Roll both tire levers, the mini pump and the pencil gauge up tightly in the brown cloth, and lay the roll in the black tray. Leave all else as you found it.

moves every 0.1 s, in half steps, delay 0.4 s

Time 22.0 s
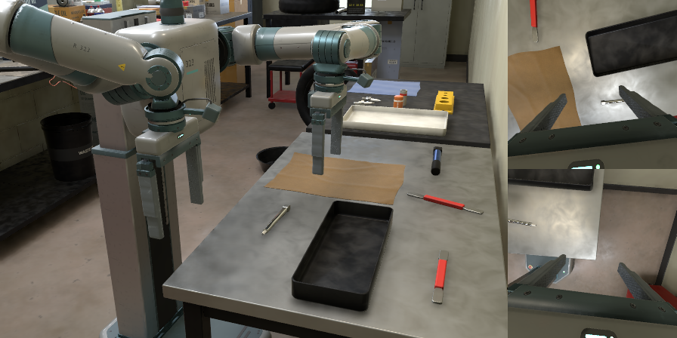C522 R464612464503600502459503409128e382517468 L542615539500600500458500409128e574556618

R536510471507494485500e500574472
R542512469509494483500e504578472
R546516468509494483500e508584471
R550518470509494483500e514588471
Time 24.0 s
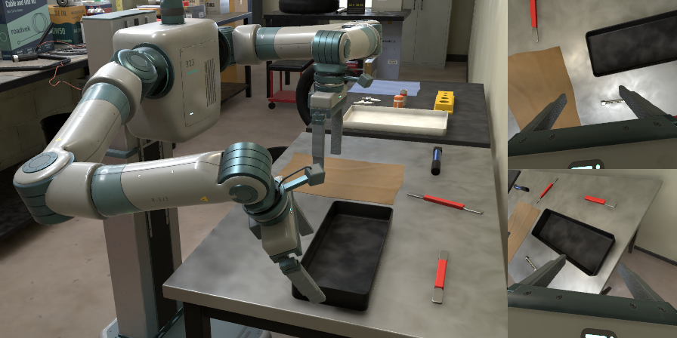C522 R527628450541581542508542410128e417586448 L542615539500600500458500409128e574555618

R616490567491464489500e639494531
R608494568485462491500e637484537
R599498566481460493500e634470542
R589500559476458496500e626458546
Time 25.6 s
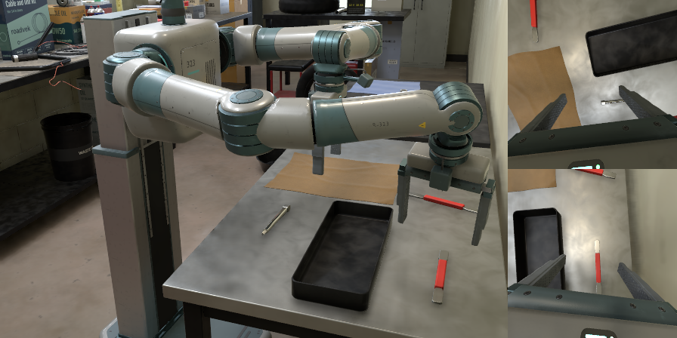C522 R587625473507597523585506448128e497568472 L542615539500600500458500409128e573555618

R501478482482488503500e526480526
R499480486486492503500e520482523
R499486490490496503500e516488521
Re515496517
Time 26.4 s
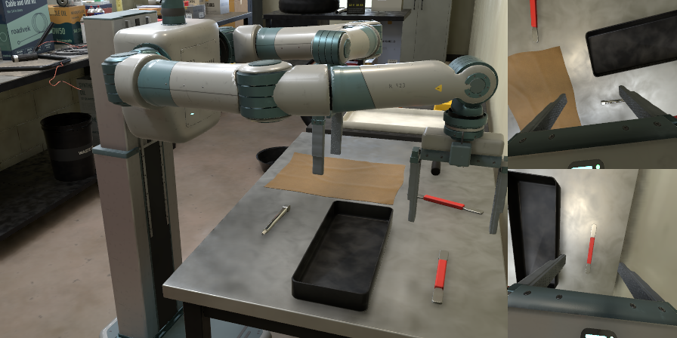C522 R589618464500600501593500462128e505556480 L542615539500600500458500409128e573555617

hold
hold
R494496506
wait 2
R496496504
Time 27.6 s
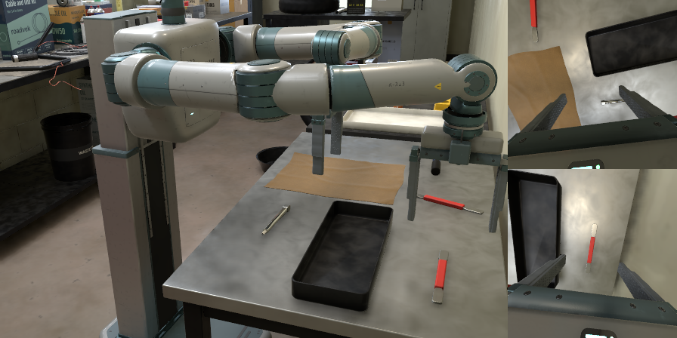C522 R589617464500600500593500463128e504556480 L542615539500600500458500409128e573555617

R493568511500502500470 L631532514498514500467
R493574509 L641532513498514500500
R495574508 L646532515498516498500
R495574508 L648534515500516498500
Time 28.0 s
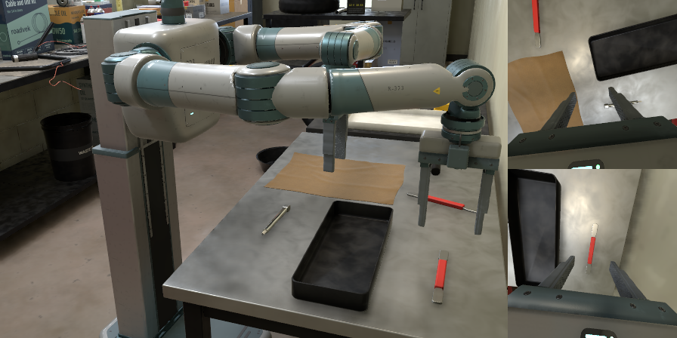C522 R588621465500600500593500463076e504557479 L549617540500600500456500410080e575557620

R494568506 L648534515500516498500
R496556502 L648534515500514498500
R496538502 L644532515500514496500
R498520504e509508511 L633530514498514496500
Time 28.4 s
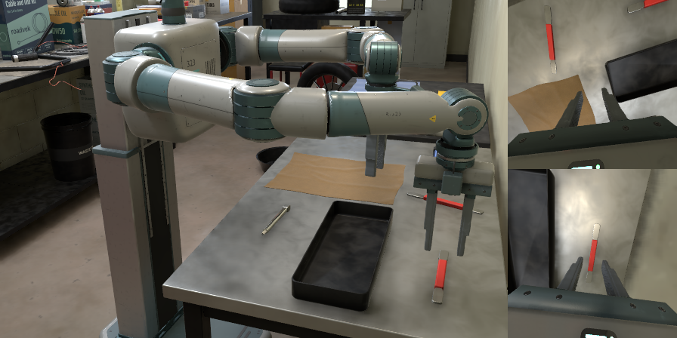C522 R588634466500600500593500462046e502565477 L574623541499600500448499414047e577561627

L605522510498512496500
L573514508
L537506505500504496500
L514500503
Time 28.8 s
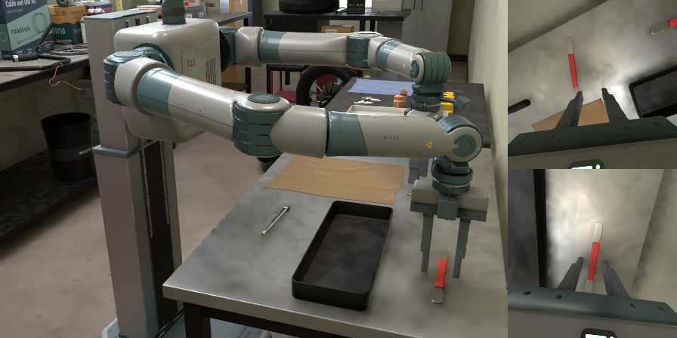C522 R587645466500600500593500462046e502571477 L601630544498600501440500420047e577564625

hold
hold
hold
hold
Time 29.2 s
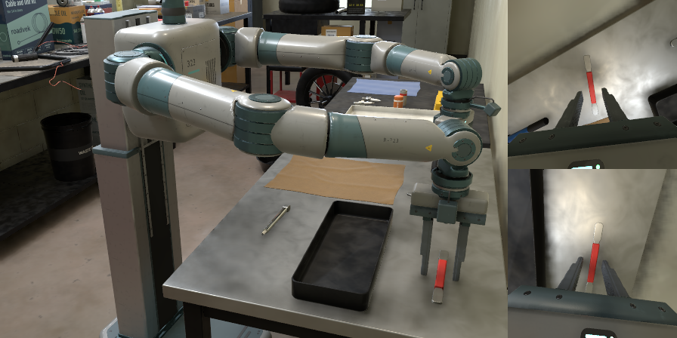C522 R587646466500600500593500462046e502571477 L616633545499600500436499423047e575566620

hold
L496496502
hold
L496496502
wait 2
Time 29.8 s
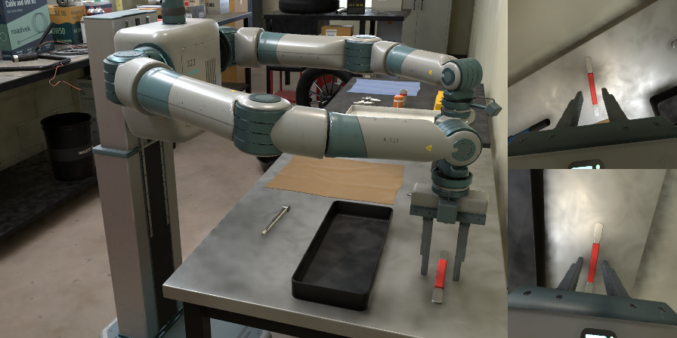C522 R587646466500600500593500462046e502571477 L617633545500600500436500423047e575566620

R498498502500500500460 L494506504
R498498502500500500460 L494518506
R498496502500500500460 L492536507
R496492502500500500485 L494550506
R496474504 L494554506
R496454504 L496546504
R491436515 L496530504
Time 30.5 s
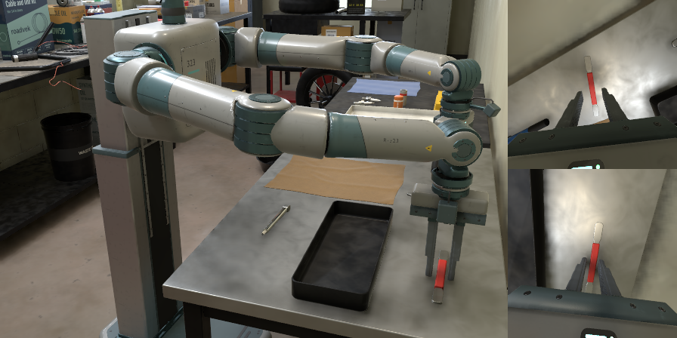C522 R587646466500600500593500462015e502571477 L616634545500600500436500423047e575566621

R482430531 L496516504
R465438561
R449454586 L498500502
R436468609e463482469
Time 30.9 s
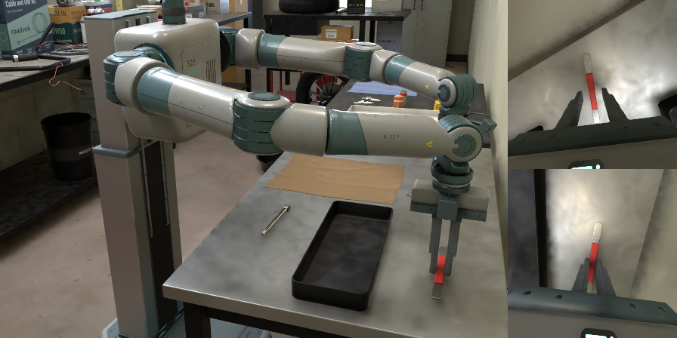C522 R587643466500600500593500462015e502569477 L616644546500600500436500423047e575572621

R429476622
R426482628
R424484628
R426492630
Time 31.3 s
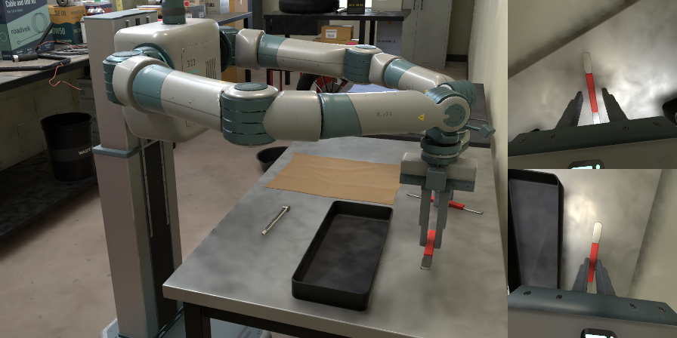C522 R582633475501600499592499462015e496564471 L616646546500600500436500423047e575573622

R426498630e502498502
R426504630
R426506628
R428508626
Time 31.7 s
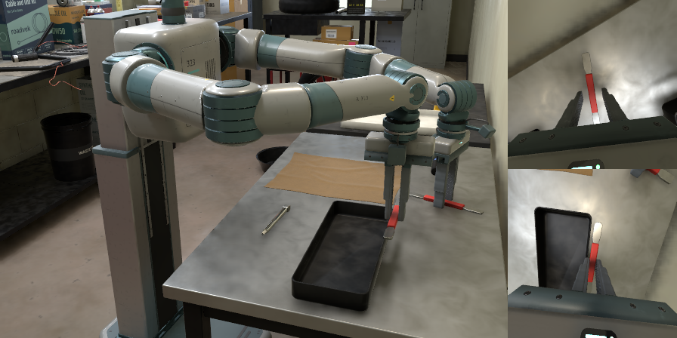C522 R570629497501600499593499462015e490562466 L615646546500600500436500423047e575573621

R433508618
R445506595
R461504567
R479502538e515500513
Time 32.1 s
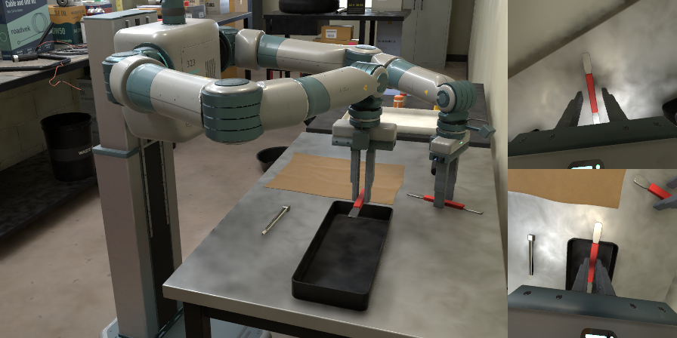C522 R557630520501600499592499462015e490561467 L616646546500600500436500423047e575573621

hold
hold
R498498502
hold
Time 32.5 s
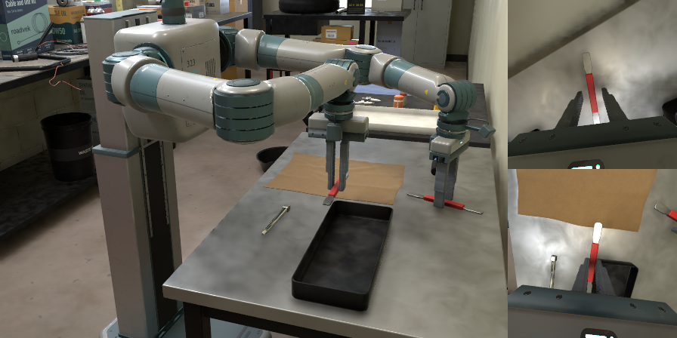C522 R547631537500600499592499462015e495563470 L616646546500600500436500423047e575573621

hold
hold
hold
R500498500
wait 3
L498498502500500500460
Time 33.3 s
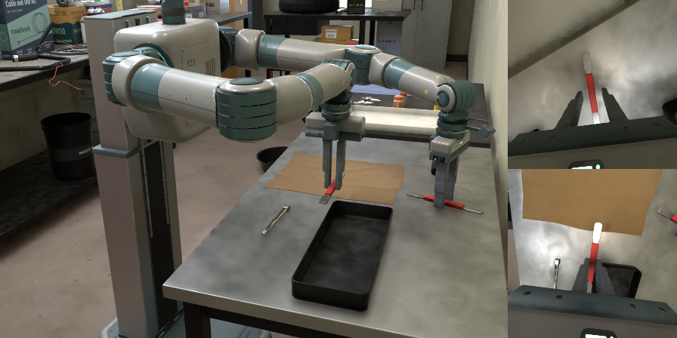C522 R546631539500600500593500462015e496562471 L616646546500600500436500423047e575573621

L498498502500500500460
L496498502500500500465
hold
hold
L498496502
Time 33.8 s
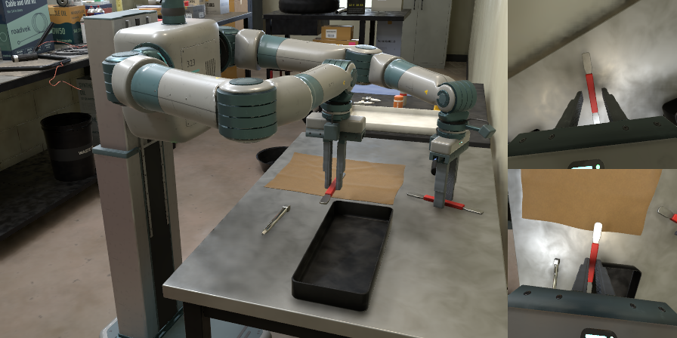C522 R546631539500600500593500462015e496562471 L616646546500600500436500423035e575573621

L498492502
L498474502
R498498502 L496454504
L493438519500492500500
L487432537500480500500
L478442572500462500500
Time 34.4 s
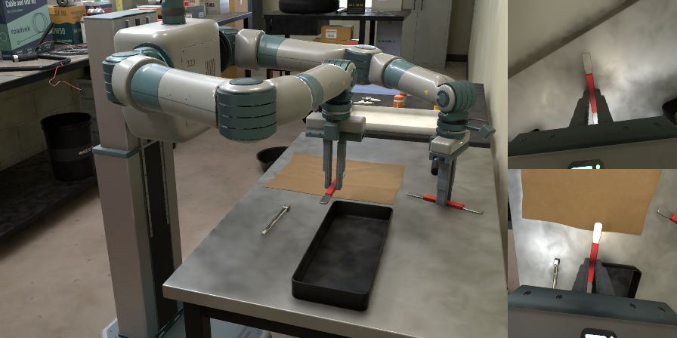C522 R546631539500600500593500462015e496562471 L615646546500600500436500423015e575573621

L470458603500444502500
L462474627500430502500
L459480638500424502500
L455482644500422502500
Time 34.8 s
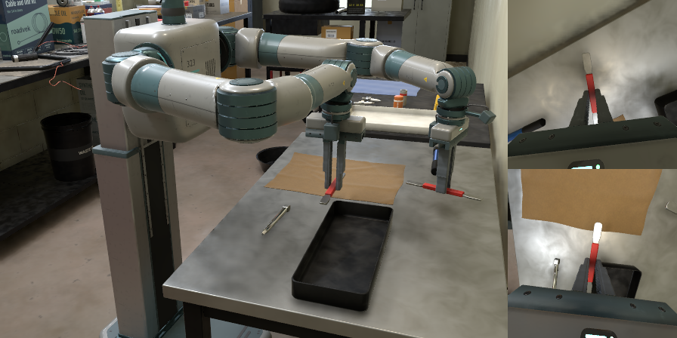C522 R546631539500600500593500462015e496562471 L615637548500600500440500420015e577568625

R500498504 L453484644500420504500
R505496516 L453488644500418504500
R513494535 L455492642500418504500
R525490568 L455498642500420502500
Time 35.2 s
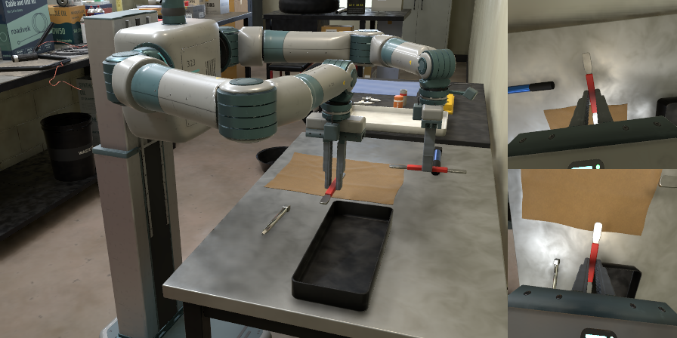C522 R546631539500600500593500462015e496562471 L609631568501600500475500403015e583565650

R538488597 L455504644500420502500
R547488619 L455506644502420502500e460500634
R550492626 L455508642502420502500
R550502628e579500610 L454508636502422502500
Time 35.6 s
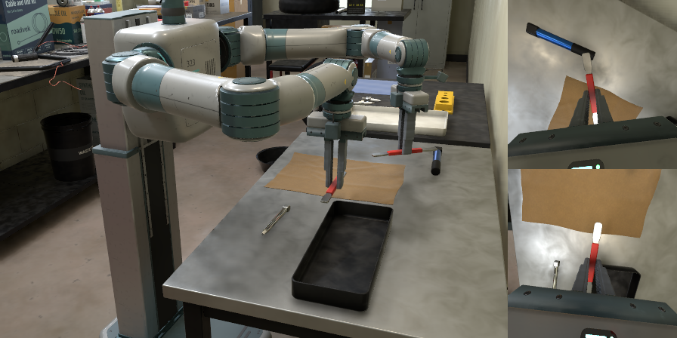C522 R547631542500600500592500462015e498562473 L601629594501600499525499403015e582565678

R550512626e573506617 L458506628500426502500
R547522619e563512613 L466504601500442502500
R542532607 L475502570500458502500
R532546580 L485500535502478502500
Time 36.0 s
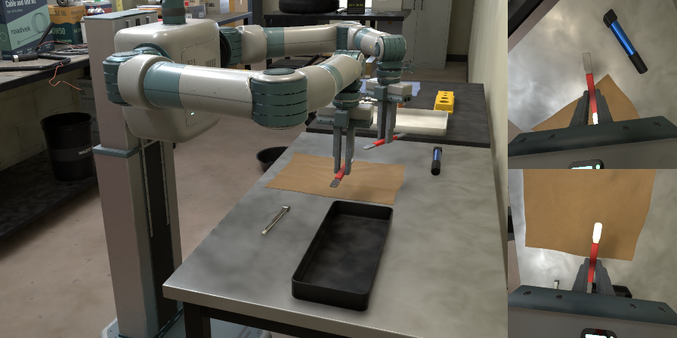C522 R555630561499600499593500462015e512562489 L594630620501600499569499427015e575566703

R520556549
R510558521
R500550506 L496498498
R498534500
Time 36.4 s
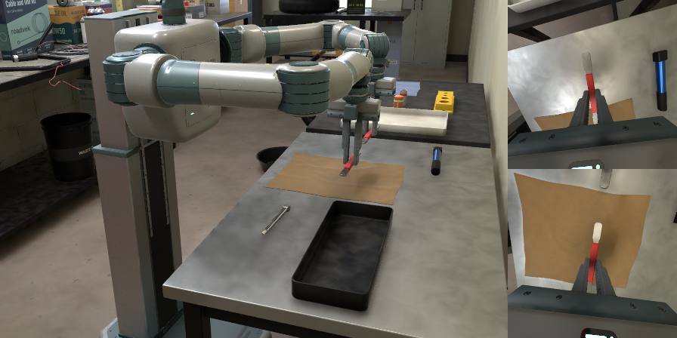C522 R565633583499600499593501462015e524563509 L588631639500600499591499459015e565566722

R496520500
hold
hold
hold
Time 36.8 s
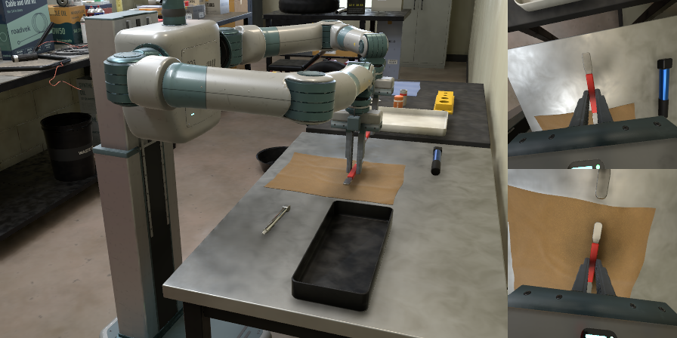C522 R568644590500600500592500462015e527570516 L587631641500600500593500462015e565566723

hold
hold
L498496498
L498496496
hold
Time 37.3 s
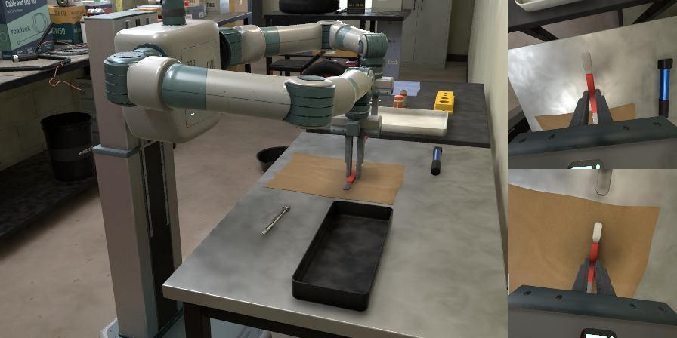C522 R568646590500600500593500462015e527572516 L587632641500600500593500462015e564566723

hold
hold
R498500498500500500510
R498500498500500500506
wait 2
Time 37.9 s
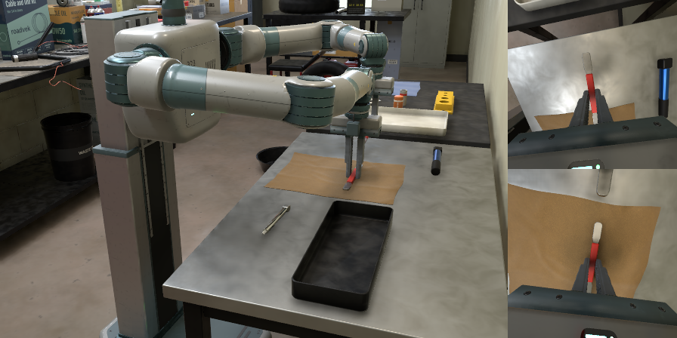C522 R568646590500600500593500462015e527572516 L587631641500600500593500462015e565566723

R496496500
R496492500
R498486500
R498468500 L498498500
R496450496 L498498496
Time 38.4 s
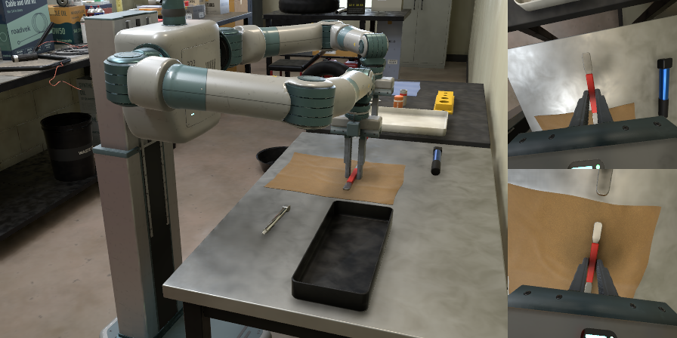C522 R568647590500600500593500462021e527572516 L587631641500600500593500462015e565566723

R485438483 L497496482
R467438466500502500500e485462459 L495492460
R445450438 L494488422
R425464418 L491486390
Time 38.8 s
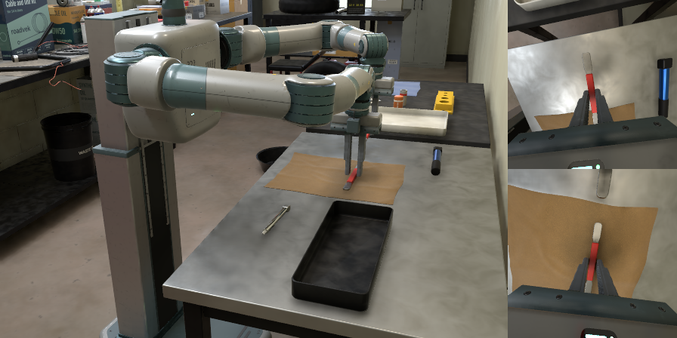C522 R568643590500600500593500462021e527570516 L587632641500600500593500462015e565566723

R410476401500502500500 L490488366
R406480395500504502500e433484391 L491490358
R404484395500504502500 L491498356e549498362
R402488395500504502500 L491508358
